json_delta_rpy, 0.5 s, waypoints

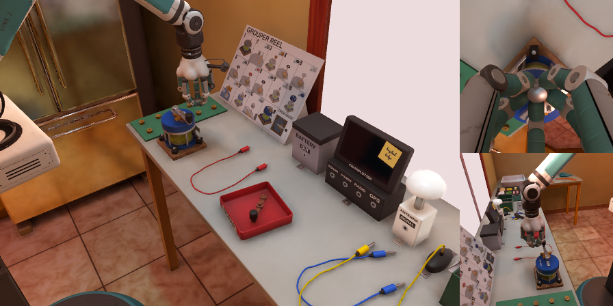R 630 -31 189, 1 -1 -100, -93 36 -1, 18, tips 0 -16 146, 17 -5 146, 11 14 146, -10 14 146, -15 -5 146. Camera -23 -933 810, 52 61 -60, 73 -68 -5

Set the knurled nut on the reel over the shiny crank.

{"arm": {"position": {"x": -44.7, "y": 37.7, "z": -7.8}, "rotation": {"roll": 0.2, "pitch": 0.6, "yaw": 10.2}, "grip": 0.02, "thumb": {"thumb_x": 0.0, "thumb_y": 16.9, "thumb_z": -9.9}, "index": {"index_x": -21.9, "index_y": 6.1, "index_z": -14.0}, "middle": {"middle_x": -15.1, "middle_y": -18.9, "middle_z": -15.0}, "ring": {"ring_x": 16.0, "ring_y": -18.0, "ring_z": -15.0}, "little": {"little_x": 21.9, "little_y": 6.8, "little_z": -14.0}}}
